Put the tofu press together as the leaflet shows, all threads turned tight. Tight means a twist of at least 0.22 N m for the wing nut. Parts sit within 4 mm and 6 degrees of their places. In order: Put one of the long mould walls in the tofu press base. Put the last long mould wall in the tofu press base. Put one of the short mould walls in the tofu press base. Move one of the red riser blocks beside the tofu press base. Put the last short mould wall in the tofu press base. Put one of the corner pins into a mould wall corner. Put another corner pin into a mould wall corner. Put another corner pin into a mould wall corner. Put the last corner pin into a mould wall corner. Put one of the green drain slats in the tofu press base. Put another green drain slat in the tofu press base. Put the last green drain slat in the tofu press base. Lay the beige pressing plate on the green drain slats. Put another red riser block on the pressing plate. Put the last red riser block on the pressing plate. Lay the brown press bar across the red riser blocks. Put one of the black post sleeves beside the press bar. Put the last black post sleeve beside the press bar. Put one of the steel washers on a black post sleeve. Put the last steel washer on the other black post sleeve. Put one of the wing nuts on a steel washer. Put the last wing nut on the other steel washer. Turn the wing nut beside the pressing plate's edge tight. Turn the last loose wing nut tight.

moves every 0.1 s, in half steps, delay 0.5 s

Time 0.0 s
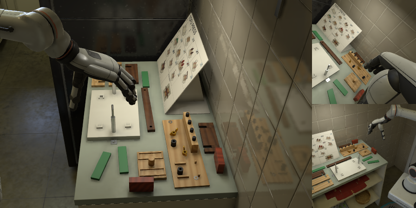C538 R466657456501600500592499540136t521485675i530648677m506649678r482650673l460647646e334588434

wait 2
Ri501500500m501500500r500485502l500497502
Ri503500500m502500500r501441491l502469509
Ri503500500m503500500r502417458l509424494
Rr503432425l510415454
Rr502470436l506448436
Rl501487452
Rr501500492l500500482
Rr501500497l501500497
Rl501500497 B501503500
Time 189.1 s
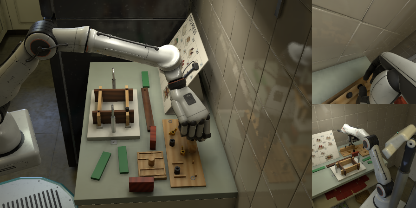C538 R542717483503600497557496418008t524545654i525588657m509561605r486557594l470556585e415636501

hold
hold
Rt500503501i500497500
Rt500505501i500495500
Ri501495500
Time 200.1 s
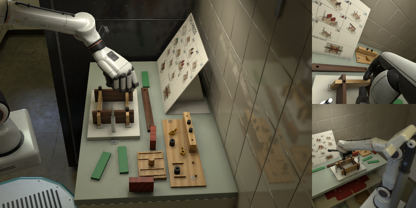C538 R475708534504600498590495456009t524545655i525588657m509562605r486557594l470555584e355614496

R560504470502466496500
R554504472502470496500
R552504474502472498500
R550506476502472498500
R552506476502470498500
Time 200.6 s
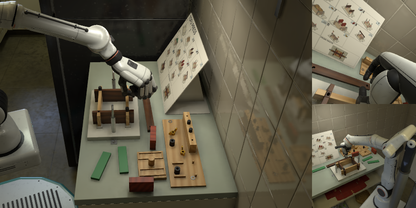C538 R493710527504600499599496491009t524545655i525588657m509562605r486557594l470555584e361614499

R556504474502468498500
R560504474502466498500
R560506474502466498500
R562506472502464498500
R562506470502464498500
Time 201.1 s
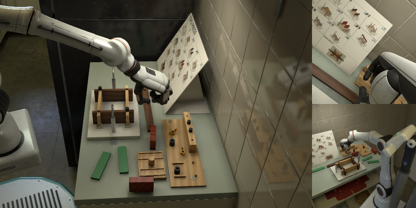C538 R508712520504600500598496519009t524545655i525588657m509562605r486557594l470555584e374616499

R564508470502464498500
R562508472502464500500
R560506472502466500500
R550508476502472500500
R534512484502480498500
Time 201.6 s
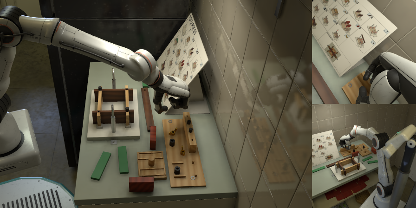C538 R524713513504600501586496550009t524545655i525588657m509562605r486557594l470555584e394622496

R518514490500490498500
hold
hold
hold
hold
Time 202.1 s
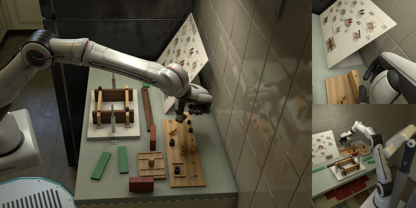C538 R541716505503600503566496575009t524545655i525588657m509562605r486557594l470555584e419640489

hold
R496496502
hold
hold
R498498502
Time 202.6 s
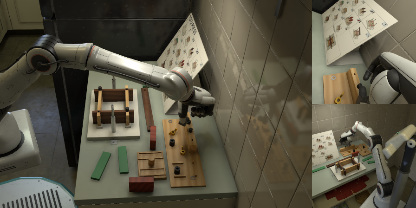C538 R542717505503600503565496576009t524545655i525588657m509562605r486557594l470555584e420641488

hold
R498500500
R498512500500498500500
R498526500
R498528500
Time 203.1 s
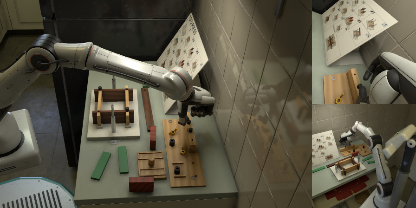C538 R541717505503600503565496576009t524545655i525588657m509562605r486557594l470555584e420641489

R498518498
R498508498
hold
hold
Rt500503500i500497500
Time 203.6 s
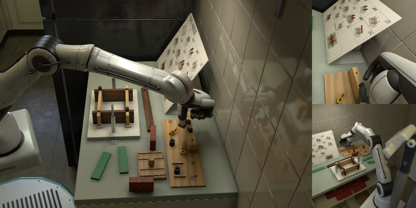C538 R542722505503600503564496577009t524545655i525588657m509562605r486557594l470555584e421642488

R498498502t500505500i500495500
Rt500505500i500494500
Ri501494500
Rt500503500i501494500
Rt500498499i500499499
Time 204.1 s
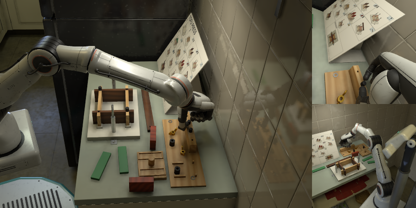C538 R542723505503600503564496577009t524545655i525588657m509562605r486557594l470555584e421642488

Rt500500499i500498498m500500499r500500499l501500499
Rt501503498i501496497m500499495r500500496l501501497
Rt501506498i501495498l501501496
Rm500500495r500500496l501501496
Rt500506498i500495498m500500495r500500496l501501496
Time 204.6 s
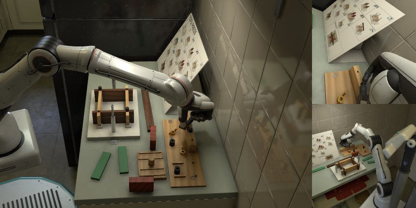C538 R542723505503600503564496576001t524550655i526581658m509562605r486557594l470555584e421642488

Rr500501496
Rm500500496r500501496l500501497
Rt501506498m500500496r500501496l500501497
R498488500
R498478500m500500496r500501496l500501497
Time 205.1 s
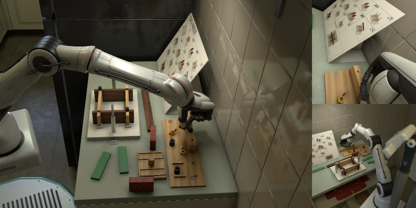C538 R542723505503600503564496577000t525550654i526580656m509562599r486557589l470557580e421642488

R498472500
R498472500i501494498m500501497r499501497l500501498
R498472500
R498470500m500502499r499502499
R498470500
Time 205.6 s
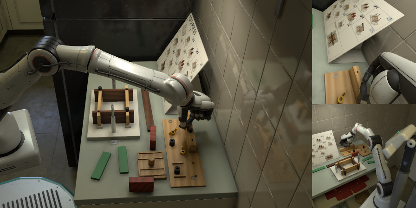C538 R542722505503600503564496577000t524550654i526580656m509562593r486558583l470558575e421642488

R496470502
R486468510
R470468520
R446474536500502500500
R424482550500504500500
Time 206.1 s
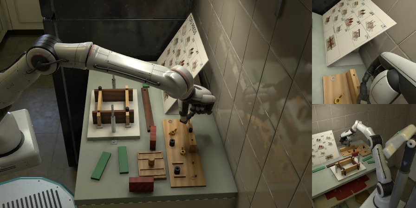C538 R542715505503600503564496576000t524550654i526580657m509563589r486560580l469559573e420641488

R412486559500504500500
R410488561500504500500
R410488561
R410488559502502502500
R412488557502502502500
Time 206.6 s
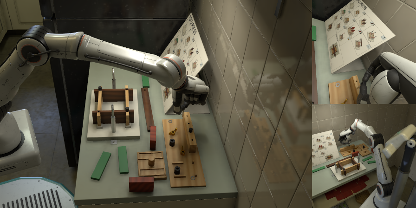C538 R533708511503600503565496576000t524550654i526580657m509564589r485560580l469559573e413635491

R412488559500504502500
R412488559
R412488559500502502500
R416488555502502502500
R422490552502502502500
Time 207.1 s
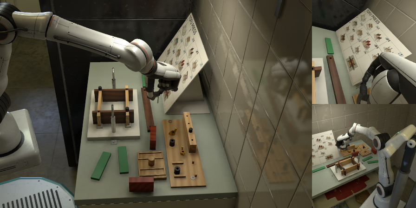C538 R509705527504600503568495573000t524550654i526580657m509564589r485560580l469559573e389620497

R440500540500502502500
R464512524
R484512510
hold
R500496500502500500500
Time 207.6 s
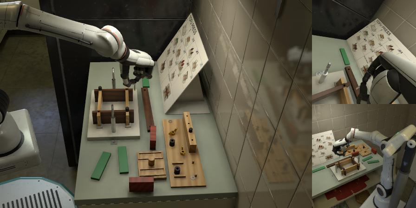C538 R485702543504600504570494571000t524550654i526580657m509564589r485560580l469559573e366615499

hold
R500498498
R500500498
R502504498
R502508498502500498500
